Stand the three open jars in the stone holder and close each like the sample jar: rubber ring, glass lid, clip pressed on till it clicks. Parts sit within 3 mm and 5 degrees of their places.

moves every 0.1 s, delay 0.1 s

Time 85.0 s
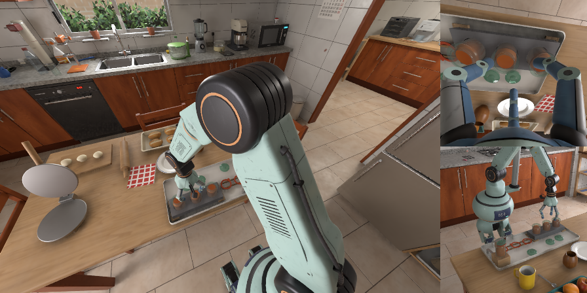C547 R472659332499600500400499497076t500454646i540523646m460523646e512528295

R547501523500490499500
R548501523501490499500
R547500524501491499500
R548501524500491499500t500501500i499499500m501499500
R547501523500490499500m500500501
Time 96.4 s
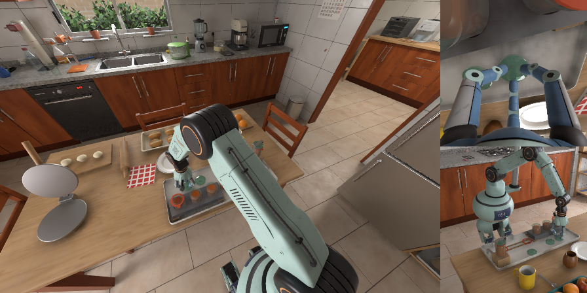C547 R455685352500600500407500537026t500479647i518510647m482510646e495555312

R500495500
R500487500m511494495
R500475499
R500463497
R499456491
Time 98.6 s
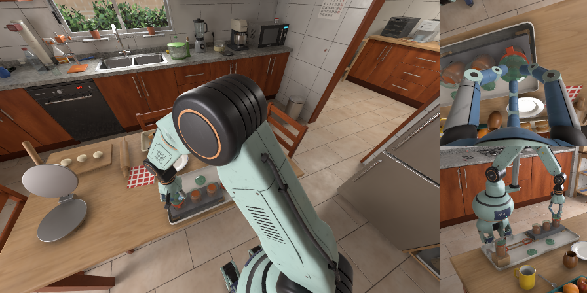C547 R452660323500600500407500537025t500479646i517510646m482510646e502532292

R499507500
R500506500t500506497i493494496m508496496
R500504500t500502499i497498499m503499499
Rt500499500i501501500m499501500
Rt500497500i502502500m497502500
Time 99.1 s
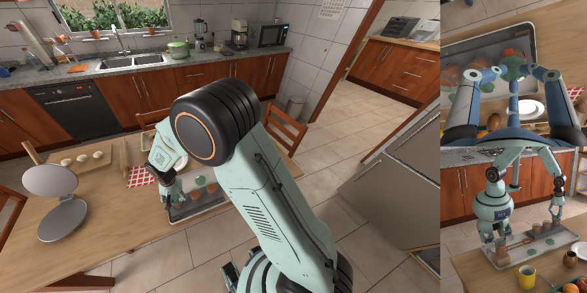C547 R452663323500600500407500537027t500478646i519510646m481511646e500534293

Rt500495500i504503500m496502500
Rt500493500i506504500m494503500
Rt500496500
hold
hold
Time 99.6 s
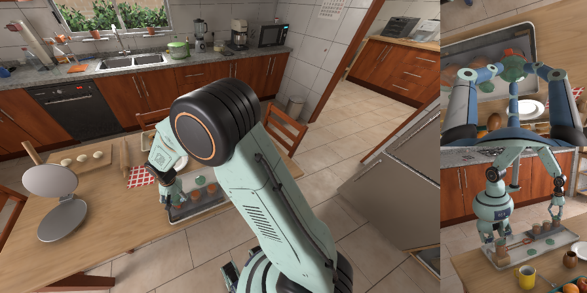C547 R452663323500600500407500537041t500472646i524514646m475514646e500534293

hold
R501490500t500499500
R504480502
R517475509
R532475516500501500500
R542482521
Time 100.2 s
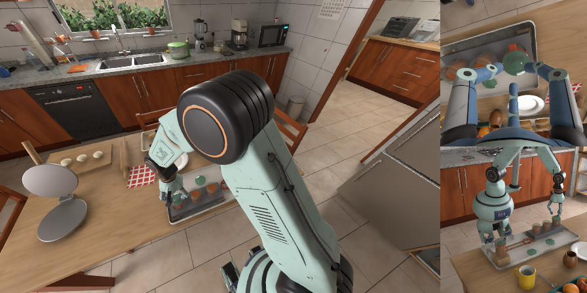C547 R457654325500600500407500537043t500471646i525515646m475514646e509527291

R547490524500501499500
R549496526500502499500
R549498526
R549498525
R549497525501501499500
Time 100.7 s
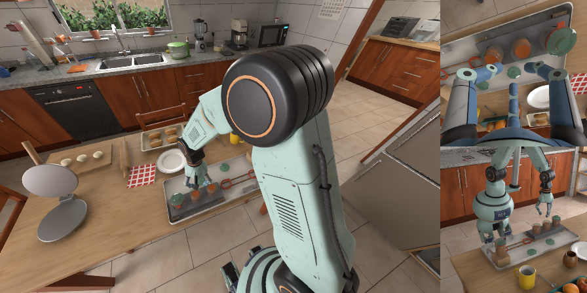C547 R483650338499600500408499539043t500471646i525515646m475514646e522523293

R549498525501502499500
R549498526
R550498526500501499500
R549498525500502499500
R549498525
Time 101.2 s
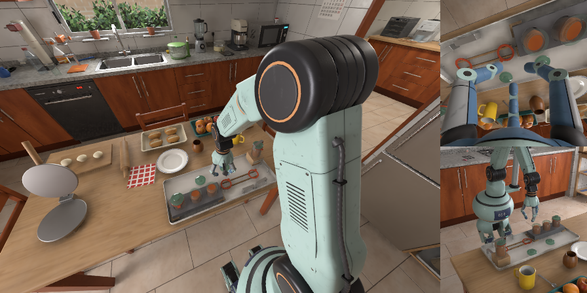C547 R510649352499600500409499541043t500471646i525515646m475514646e532522297

R549497525501501499500
R549497525501501499500
R549498526500502499500
R549498526
R549498525500501499500
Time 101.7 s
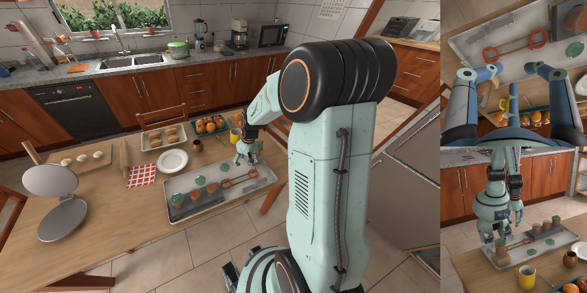C547 R534647364499600500410499544043t500471646i525515646m475514646e539524302

R549498525501502499500
R549499525
R548503525
R546510524500501499500
R538525519
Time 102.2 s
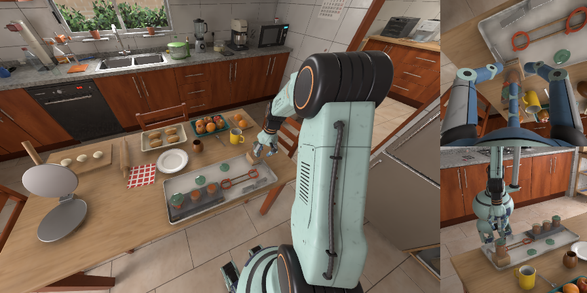C547 R563647379499600500411499546043t500471646i525515646m475514646e552532313

R528539514501501499500
R515548508501501499500
R505550504
R500540501
R499528499
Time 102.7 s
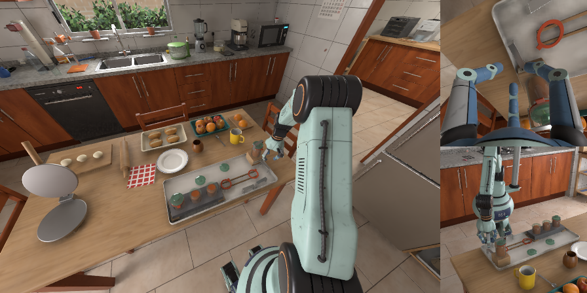C547 R573670384500600500412500547043t500471646i525515646m475514646e558546325

R499514499
hold
hold
hold
hold
hold
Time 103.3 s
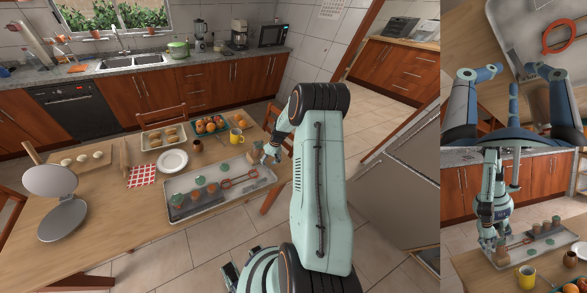C547 R573675384500600500412500547043t500471646i525515646m475514646e558548327

hold
R499505496t500501500i498499500m501499500
R498511492t500504499i494496498m506497498
R499514494t500501500i499499500m501500500
R500513498t500504499i495497498m505497498
R500509500t500500501i500500501m500500501
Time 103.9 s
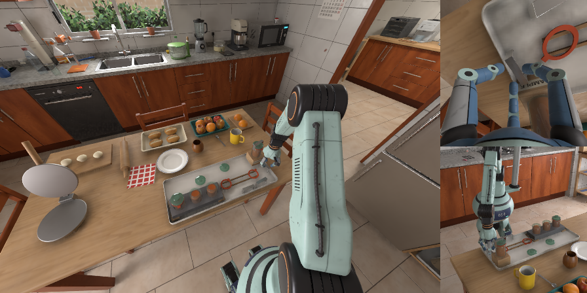C547 R573680381500600500412500547036t500473646i522512645m478512645e558550328

Rt500503499i495497499m505498499
Rt500507498i491495497m509495497
Rt500509497i489494495m511494496
Rt500497502i505503502m495503502
Rt500494503i508505503m492506504
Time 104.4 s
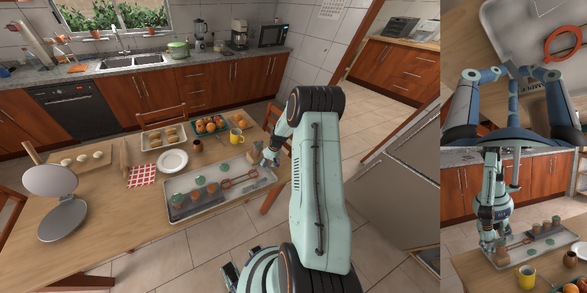C547 R573681382500600500412500547023t500479645i517510644m484508644e558550329

Rt500493503i508505503m491507504
Rt500498500i503502501m496503501
R500499500m498502500
R499492499500501500500i499499500m500501500
R498485496500503500500i500500499m499502500
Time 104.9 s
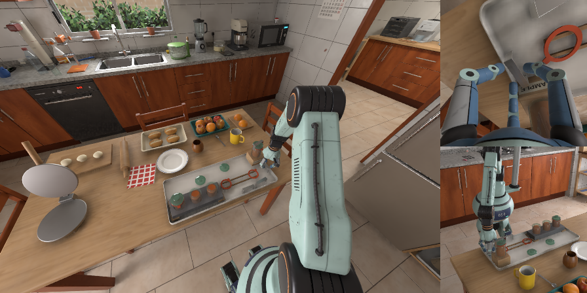C547 R573679381500600500412500548038t500474646i523514647m476513647e558549328

R492485487500509500500t500499500
R486489476500516500500i501501500m500501500
R483493469500521500500m500499499
R482496467500523500500t500499500i501501500
R482499467499522501500
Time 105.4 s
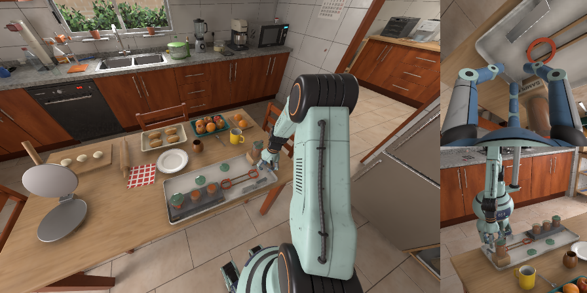C547 R565674369501600501430500572040t500472646i524514647m476514646e553539321

R483502470499520501500t500499500i501500500m499501500
R487505477500516500500t500499500
R492507485500510500500
R497505494
R499502498499501500500
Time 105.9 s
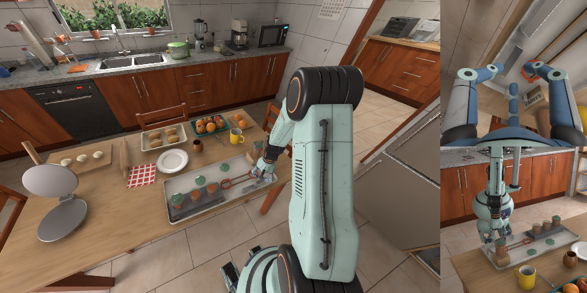C547 R560676358500600501450500586042t500471646i525514646m475515646e550536318

R500500500
hold
hold
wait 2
R499504496
R499508493
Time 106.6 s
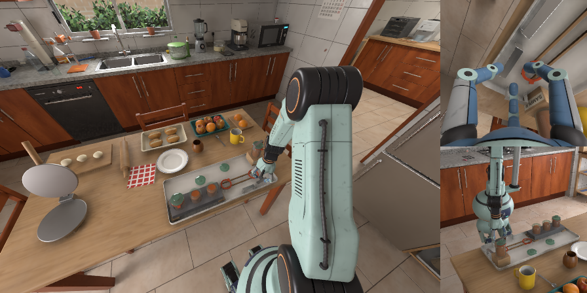C547 R559676358501600500450500587042t500471646i525514646m475515646e550537318

R500510494
R500510497
R500507499
hold
hold
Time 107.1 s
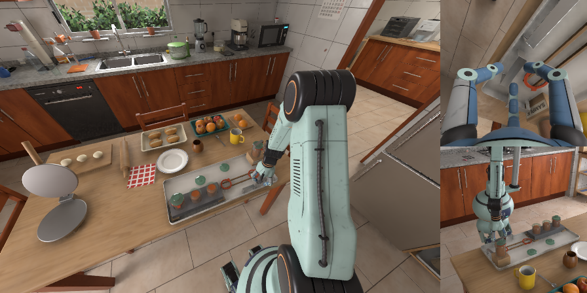C547 R559681356501600500450500587042t500471646i525514646m475515646e550539320

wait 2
Rt500505500i496498500m503498500
hold
Rm503498500
Rt500501500m501499500
Rt500501500i499499500m501499500
Ri499499500
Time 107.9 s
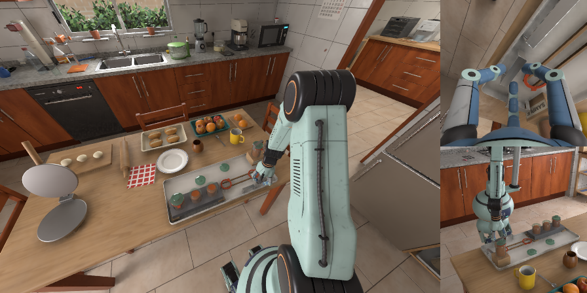C547 R559681356501600500450500587033t500476646i521512646m478513646e550539320

hold
Rt500504500i496498500m504498500
Rt500504500
Rt500504500i496498500
Rt500501500m504498500
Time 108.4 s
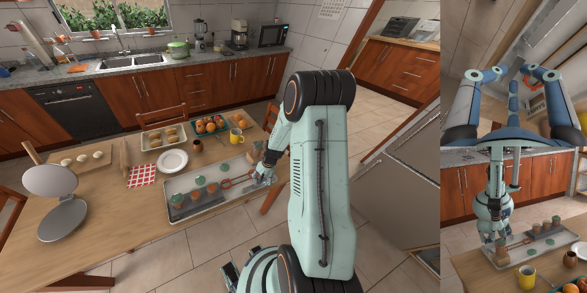C547 R559681356501600500450500587025t500480647i517510647m482511646e550539320

Rm501500500
R500495500i500499499
R499487500m499500499
R496475499t500503499i499499499m501499499
R491464497i499499500m501499500
R481461494
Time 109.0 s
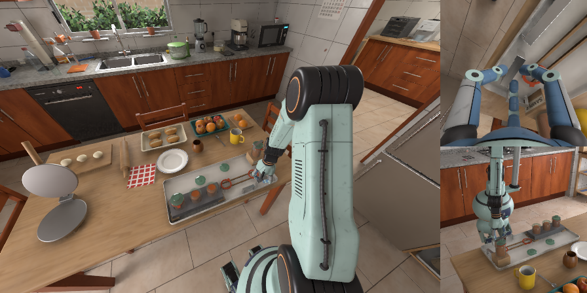C547 R558675355501600500450500587024t500480647i517510646m482511646e549535316

R469464491500501501500
R460474488
R454484486499502500500
R451490485499502500500
R450492485
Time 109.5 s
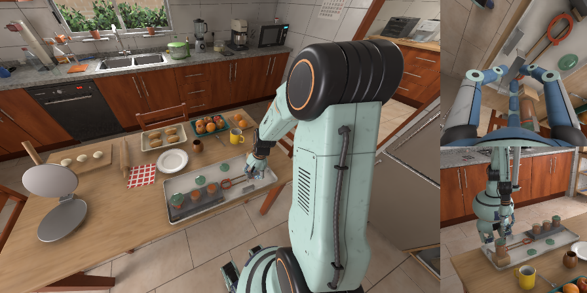C547 R541659350501600500452500587024t500481647i517510647m483511646e541524302

R450493485500501501500
R450493485500502501500
R450493485
R450493485499502501500
R450493485
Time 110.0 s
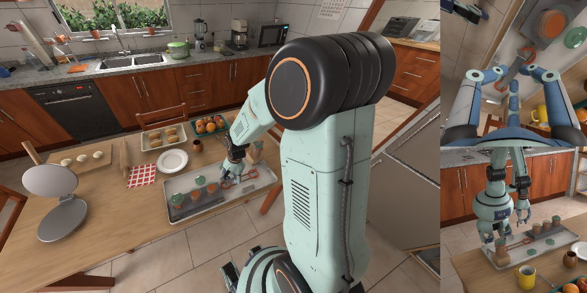C547 R515655342502600501454500589024t500481647i517510647m483511646e531521294

R450493485500501502500
R450492486500502502500
R450493486
R450493485499501501500
R451493485499501501500
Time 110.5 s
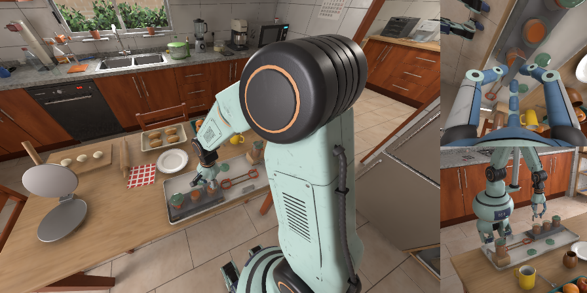C547 R485650334501600501457500590024t500481647i517510647m483511646e520522290

R450494485499502501500
R450495485
R453500486500501501500
R458507487500501501500
R469514491
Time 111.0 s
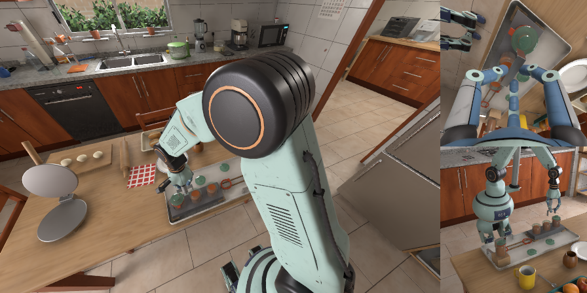C547 R459648326501600501459500591024t500481647i517510647m483511646e508526289

R483518495500501501500
R493515498
hold
hold
hold
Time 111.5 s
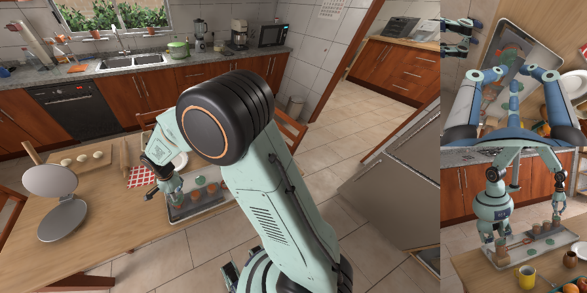C547 R452655324500600501461500592024t500481647i517510647m483511646e504530290

hold
hold
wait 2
R500504500500502500500
R501507500500504500500
R501509500
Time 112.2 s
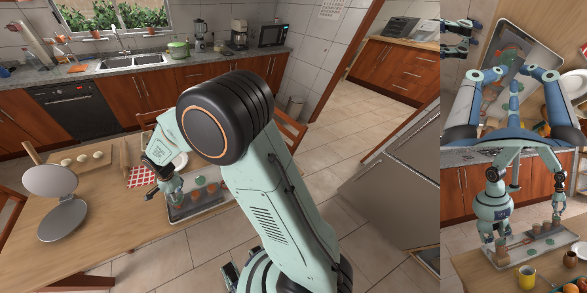C547 R452656324500600501463499593024t500481647i517510647m483511646e503531291

R500510499
R500511499
R500510500t500501500i499499500
R500506500i500499500
R500502500t500499500i501501500m499501500
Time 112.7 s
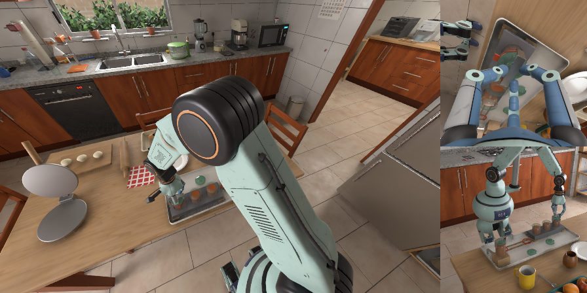C547 R452661324500600501464500593024t500481647i517510647m483511646e501533292

Rt500496500i503502500m497502500
Rt500494500i505503500m495503500
Rt500493500i505502500m495502500
Rt500495500m497501500
Rt500499500m499500500
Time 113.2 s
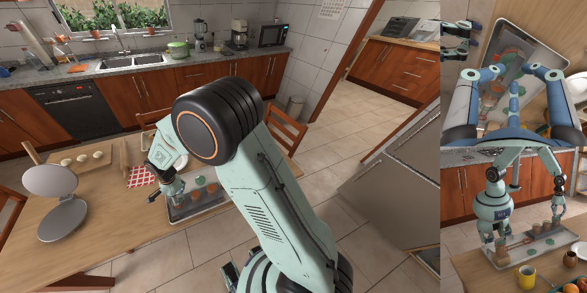C547 R452661324500600501464499593036t500473646i522513647m478514647e501533292

hold
hold
R500493500
R499488502
R497490507
R495496511
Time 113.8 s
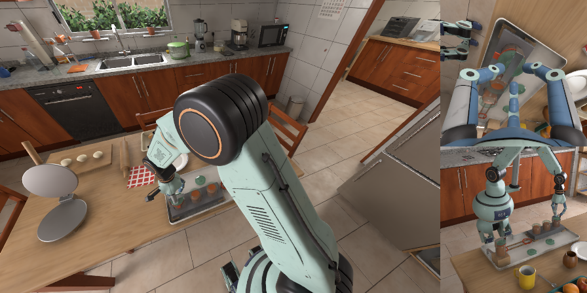C547 R452657325500600501464499593036t500474646i522513647m478514647e502532292

R495501511
R497504508
R498506505
R499508502
R500508500
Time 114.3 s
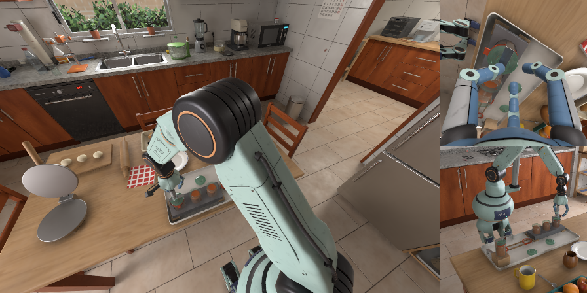C547 R450659329500600500464500593036t500474646i522513647m478514647e500534294

R500510500
R500513501
R499515502t500498502
R499514502501501500500t500497503
Rt500496504
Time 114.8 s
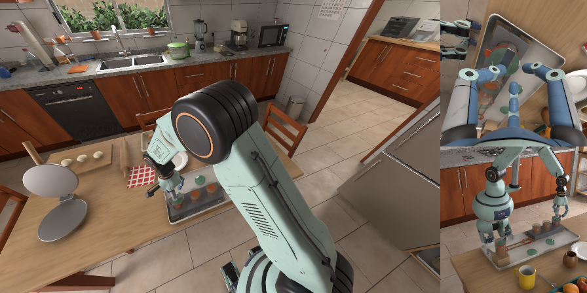C547 R450660329500600499464501593034t500477644i522513647m478514647e499535295

Rt500495505
R499512502t500494505
R499507502
R499501502t500493505
R499495501
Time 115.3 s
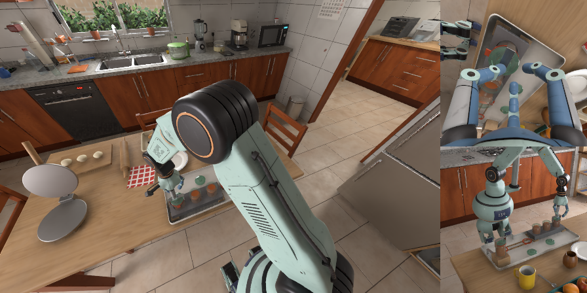C547 R450659329501600499464501593036t500475647i522513647m478514647e500535295

R500490500
R501491499t500499500
Rt500503498
Rt500503497
R499500501t500502498
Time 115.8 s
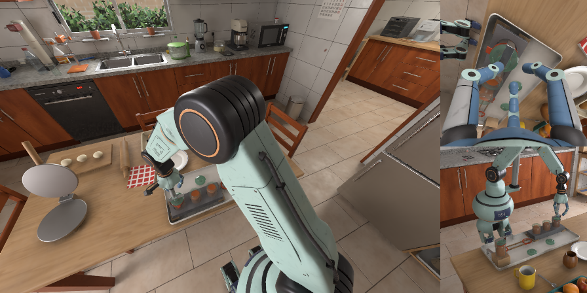C547 R450656328500600500464500593037t500473648i522513647m478514647e502533293

R500499501500499500500t500500499i501501500m499500500
R504495501500497500500
R509491503500493500500t500498500i502501500m497501500
R519493508500486500500t500498500i502501500m498501500
R528498512500479500500t500496500i503502500m497502500
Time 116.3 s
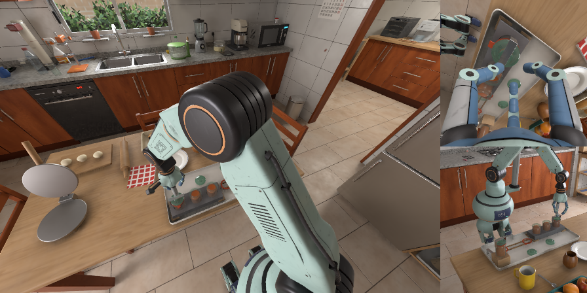C547 R455654330500600500453500588040t500472647i524514647m476514647e505531293

R532501514500475500500
R534503514500474499500t500496500i504502500m496502500
R535504514501474499500
R534505514501474500500t500496500i504502500m496502500
R535505514500473500500
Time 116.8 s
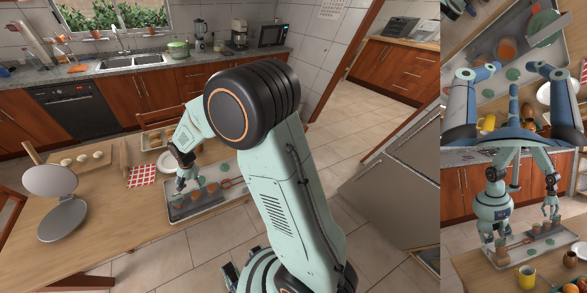C547 R473655338499600500418499557051t500466647i529517647m471517647e513528296

R535504514500473499500t500496500i504502500m496502500
R534504514501474499500
R534505514501474499500t500496500i504502500m496502500
R535505514501473499500m497502500
R535505515501473499500t500495500i504503500m496503500
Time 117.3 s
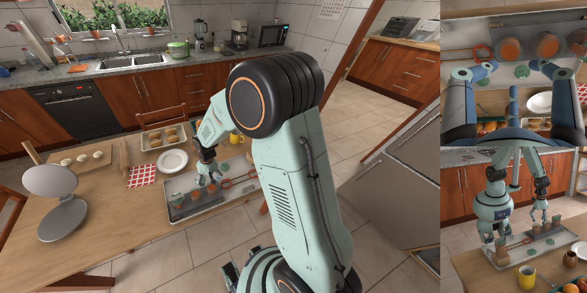C547 R492658345499600500401499510062t500461647i534519647m466519647e521527299

R534506514500474499500m497502500
R533510513500475499500t500496500i504502500m496502500
R530520512501477499500
R525531511501481499500
R516540507500487499500
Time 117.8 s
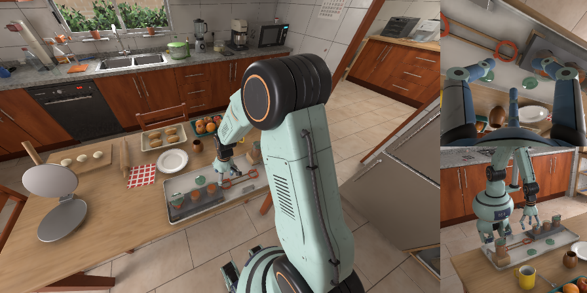C547 R508667352500600500406500466072t500456647i538522647m462522647e525531308

R508544504500493500500
R504537501
R501524500
R500512499
hold
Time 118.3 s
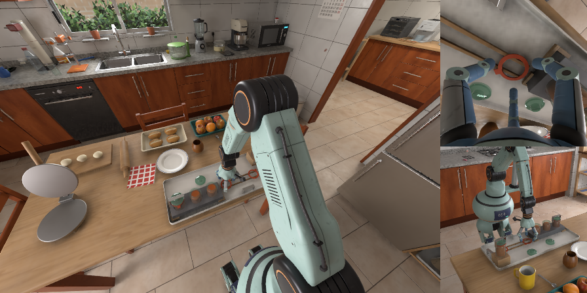C547 R511683353499600500408499461072t500456647i538522647m461522647e523542318

R500500500
hold
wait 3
R500505501
R500509502
R500510501
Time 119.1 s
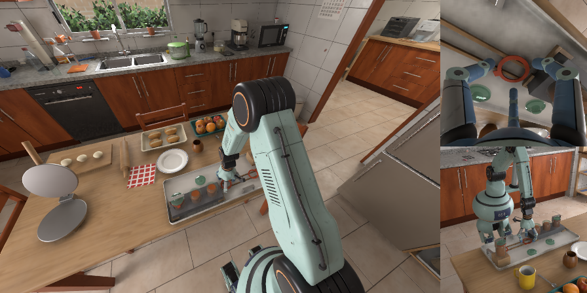C547 R511685353499600500408500461072t500456647i538522647m461522647e523543319

R500510500
R500506500
hold
hold
Ri500501500
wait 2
Rt500505500i495498500m504498500
R499500500
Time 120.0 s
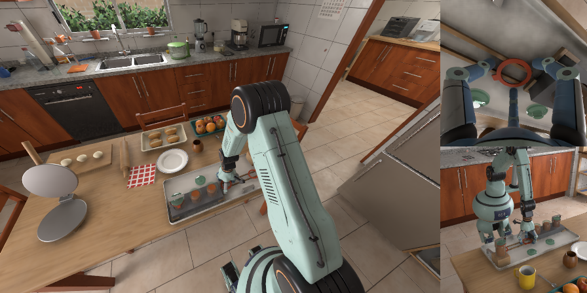C547 R511687353499600500408499461073t500456647i539522647m462522647e522545320

Rt500506500m504498500
Rt500504500i496497500m504497500
Rt500503499i498498499m503498499
Rt500502499i497498499m503498499
Rt500502500
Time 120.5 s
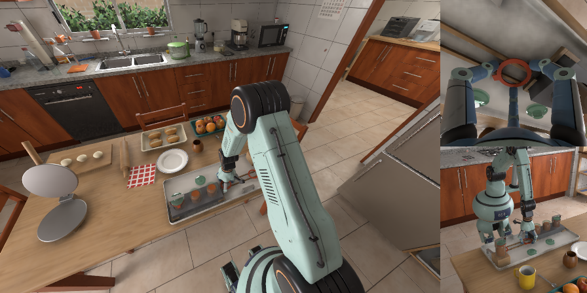C547 R510687353499600500408499461060t500463646i533519646m467519646e522545320

R500498500t500502500
R501491500
R501481500
R499468499500501500500
R497457498500504500500i498500500m502499500
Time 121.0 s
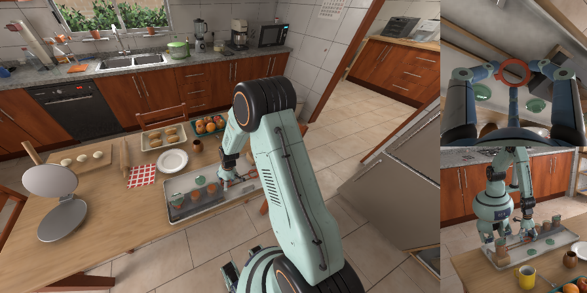C547 R510679353499600500408500461058t500464647i532518646m467518646e524539316

R493457495500512500500
R488463493500520500500
R484475491499527500500t500502499i499499500
R482486490499531500500
R480493489499533500500t500501500
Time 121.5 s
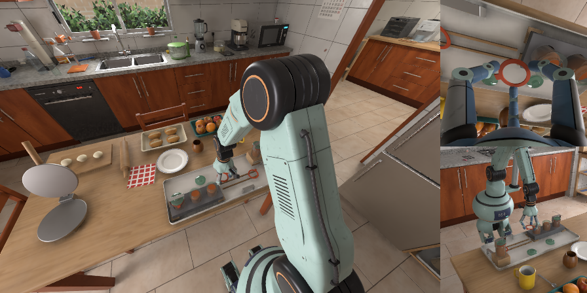C547 R505663350500600501400500494056t500465646i532519646m468518646e525529305

R480497488499534501500
R480498488499534501500
R480498488500534501500
R480498488500534500500i499500500m501499500
R481497488499534500500m500499500
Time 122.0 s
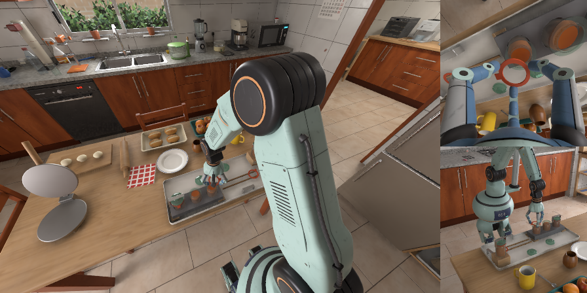C547 R494661344500600501416500554056t500465646i532518646m468518646e521528300

R480497488499534501500i500501500
R480498488500534501500
R480498488500534501500
R480498488499534501500i500499500m501500500
R480498489499534501500
